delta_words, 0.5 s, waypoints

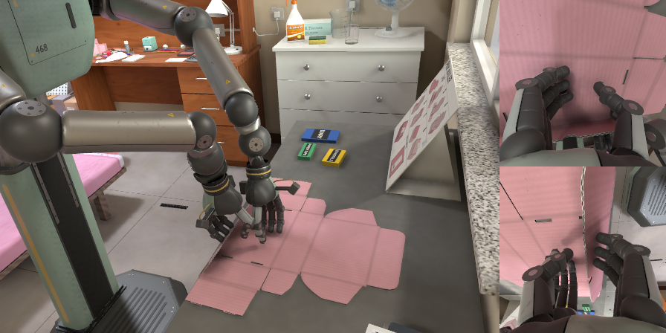R -98 625 786, 14 98 14, -91 7 41, 32, tips 0 -24 144, 23 28 146, 0 26 146, -23 24 146. L -23 652 810, 3 98 -22, -39 -19 -90, 37, tips 0 26 145, 23 -28 147, 0 -28 147, -23 -22 146. Base. Camera 1439, -5 49 87, 100 10 0

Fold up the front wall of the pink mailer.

R right 3 down 4 away 2 tipnear 1 open 4t500499501i500499500m500501501r500500501 L left 6 down 11 near 3 tipnear 1 cw 1 tipright 1 open 5t500507500m500500499r500473503 B500500500
